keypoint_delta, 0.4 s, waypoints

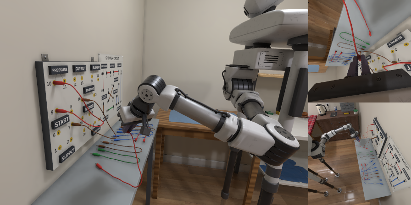R -85 253 591, -38 78 50, -81 -1 -58, 10. Base. Camera 1247, 1 24 97, 100 -6 0

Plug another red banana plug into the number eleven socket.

R514391515435498441468498440 B500500500
